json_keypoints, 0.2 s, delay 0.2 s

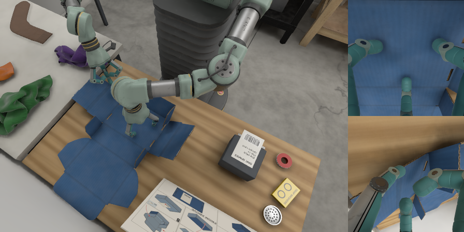R 492 -176 54, 21 37 -90, 45 79 43, 16, tips 0 -10 152, 16 10 108, -16 9 108. L 577 31 16, 0 0 -100, -47 88 0, 79, tips 0 51 146, 40 -22 145, -41 -22 145. Base. Camera 765 308 731, -36 -23 -90, -51 86 -1
{"right": {"points": [466.4, -220.7, 162.1, 483.9, -190.3, 46.0, 499.8, -162.1, 61.3], "thumb": [0.0, -9.7, 152.0], "index": [16.4, 9.8, 108.3], "middle": [-16.4, 9.3, 108.4]}, "left": {"points": [576.1, 31.2, 136.0, 553.2, 75.1, 16.0, 600.2, -12.2, 16.0], "thumb": [0.0, 50.6, 146.0], "index": [40.1, -22.4, 144.8], "middle": [-40.6, -22.2, 145.1]}, "base": [0.0, 0.0, 0.000]}

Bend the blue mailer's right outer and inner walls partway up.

{"right": {"points": [450.8, -247.5, 162.1, 469.7, -213.3, 47.1, 485.9, -184.4, 64.4], "thumb": [0.0, 12.8, 139.4], "index": [16.4, 9.3, 108.7], "middle": [-16.3, 9.1, 108.9]}, "left": {"points": [574.9, 33.6, 117.3, 550.4, 78.3, -2.7, 598.7, -11.4, -2.7], "thumb": [0.0, 48.6, 146.5], "index": [41.2, -23.6, 146.5], "middle": [-42.2, -24.7, 146.4]}, "base": [-0.1, 0.0, 0.001]}
